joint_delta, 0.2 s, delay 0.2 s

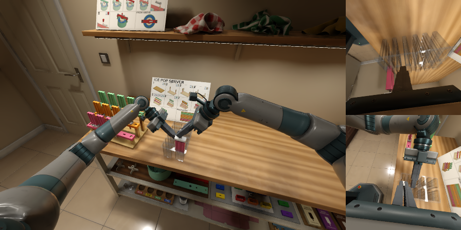R joints 81 23 -76 108 -94 67 -2, 560 97 1060, 5 57 -82, 100 -8 0, 5. L joints 47 35 -37 95 -87 85 127, 615 123 967, -5 -72 -70, 100 -8 1, 0. Torso joints 751. Base. Head 14 37. Camera 139 22 1490, 77 20 -60, 25 -97 0

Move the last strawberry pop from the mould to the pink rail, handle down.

R525518553498549499495495 L519504499505506516518501 B500500500 E500501
